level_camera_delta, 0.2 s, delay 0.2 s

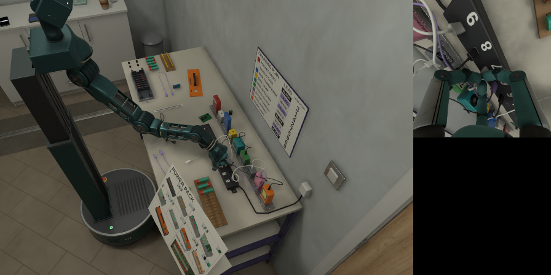R 111 1237 865, 40 91 10, -72 24 65, 4, tips 0 -10 137, 9 5 142, -9 5 137. Base. Camera 1298, 1 77 64, 100 -1 0

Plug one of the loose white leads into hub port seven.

R500499500500500500517t500492500i506504494m492505499 B500500500
